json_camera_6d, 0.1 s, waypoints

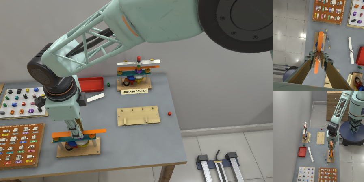R -219 148 825, 0 63 77, -9 -77 63, 18. Base. Camera 879, 1 -63 -78
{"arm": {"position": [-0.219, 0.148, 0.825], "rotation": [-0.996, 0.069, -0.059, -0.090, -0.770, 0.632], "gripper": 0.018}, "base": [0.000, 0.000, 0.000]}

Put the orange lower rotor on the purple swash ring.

{"arm": {"position": [-0.219, 0.149, 0.827], "rotation": [-0.994, 0.077, -0.071, -0.105, -0.773, 0.626], "gripper": 0.032}, "base": [0.000, 0.000, 0.000]}
